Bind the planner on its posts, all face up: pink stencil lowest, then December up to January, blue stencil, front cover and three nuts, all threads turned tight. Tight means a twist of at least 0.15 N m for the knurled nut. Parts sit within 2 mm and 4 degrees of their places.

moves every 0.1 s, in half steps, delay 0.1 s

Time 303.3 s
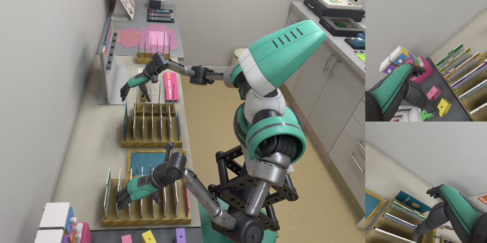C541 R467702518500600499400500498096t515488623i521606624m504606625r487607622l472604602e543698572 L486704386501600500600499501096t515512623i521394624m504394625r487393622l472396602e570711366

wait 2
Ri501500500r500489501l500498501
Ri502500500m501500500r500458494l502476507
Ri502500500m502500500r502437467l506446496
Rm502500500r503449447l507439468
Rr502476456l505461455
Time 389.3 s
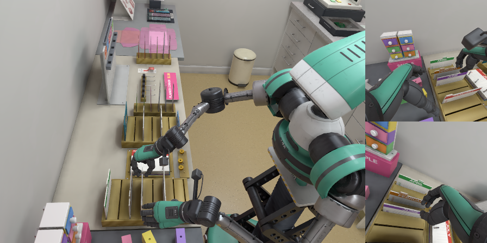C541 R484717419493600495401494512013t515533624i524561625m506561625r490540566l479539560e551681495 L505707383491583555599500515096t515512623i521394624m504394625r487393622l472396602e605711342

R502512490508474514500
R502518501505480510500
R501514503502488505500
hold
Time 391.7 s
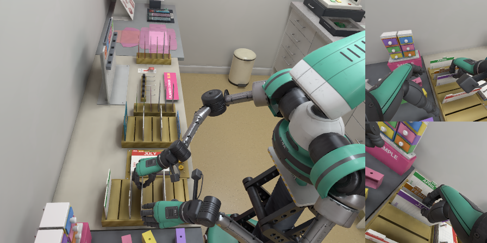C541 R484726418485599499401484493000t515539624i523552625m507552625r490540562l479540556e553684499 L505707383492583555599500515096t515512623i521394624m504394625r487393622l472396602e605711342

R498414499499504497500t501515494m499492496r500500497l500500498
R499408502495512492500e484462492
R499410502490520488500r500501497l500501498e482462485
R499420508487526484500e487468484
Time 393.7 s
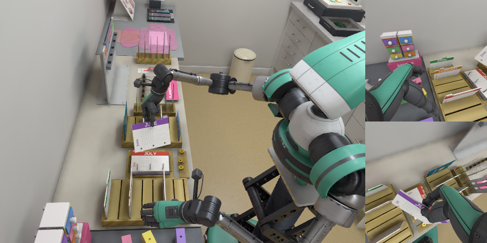C541 R488697472515581443450556566000t515539624i523552625m507552625r490543556l478542551e561677524 L505707383491583555599500515096t515512623i521394624m504394625r487393622l472396602e605711342

R501530503486530482500e504498506
R501546503484530481500e507514503
R501562503484530481500
R501568503484530481500
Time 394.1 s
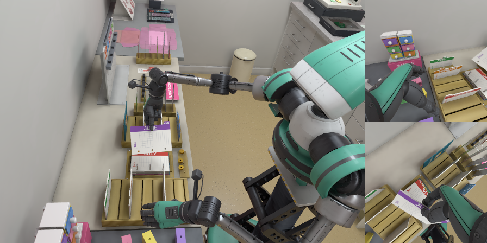C541 R488707472512571431475570567000t515539624i523552625m507552625r490543556l478542551e562680525 L505707383492583555599500515096t515512623i521394624m504394625r487393622l472396602e605711342

R501564503485528484500
R502550501488522487500
R504534501493516491500
R502516501496508494500
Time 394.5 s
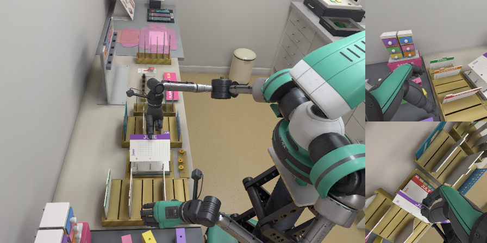C541 R488717472507564423493577563000t515539624i523552625m507552625r490543556l478542551e564684524 L505707383492583555599500515096t515512623i521394624m504394625r487393622l472396602e605711342

hold
R500498500500500500500
hold
R500500500
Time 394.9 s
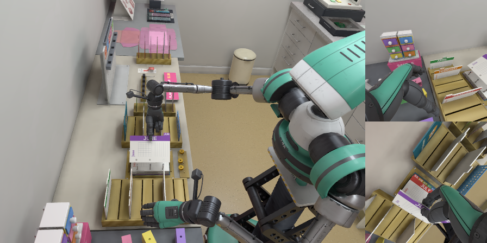C541 R488719472506563422495578563000t515539624i523552625m507552625r490543556l478542551e565685524 L505707383492583555599500515096t515512623i521394624m504394625r487393622l472396602e605711342

R500508500
R502516501
R502532501499498502500i499493497
R501544503
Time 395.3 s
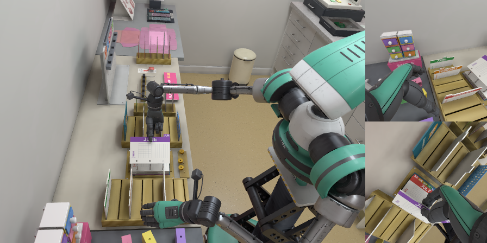C541 R488723472506563422495578562000t515539624i524552625m507552625r490543556l478542551e566686524 L505707383492583555599500515096t515512623i521394624m504394625r487393622l472396602e605711342

R500550511499498502500
R500548517
R500540517
R499532513
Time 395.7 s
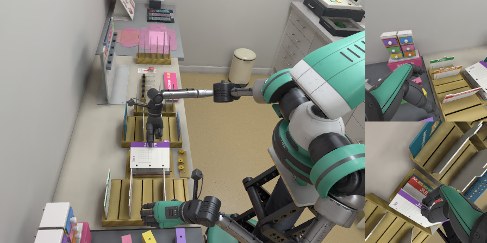C541 R488733475507562422493578562000t515539624i524552625m507552625r490543556l478542551e568689524 L505707383492583555599500515096t515512623i521394624m504394625r487393622l472396602e605711342

R498524510
R500516506502500501500
R501508503
hold
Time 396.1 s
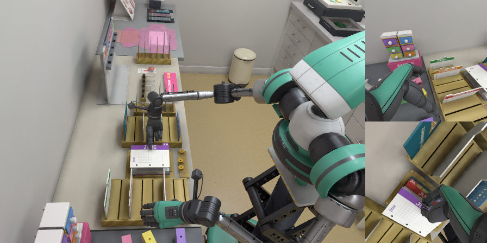C541 R488737476506563422493578563000t515539624i524552625m507552625r490543556l478542551e568690524 L505707383491583555599500515096t515512623i521394624m504394625r487393622l472396602e605711342

hold
hold
R500498506500498500500
R499498513
R500498511
